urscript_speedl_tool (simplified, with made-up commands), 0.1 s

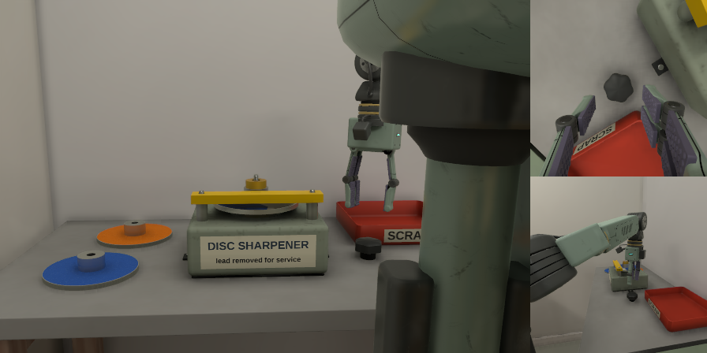R 193 193 835, -4 100 -5, -86 0 52, 55. Camera 304, 0 18 98, 100 0 0

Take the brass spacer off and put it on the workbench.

speedl(in_tool([0.019, 0.003, -0.163, -0.11, 0.17, 0.67]), a=5)
rq_move(139)
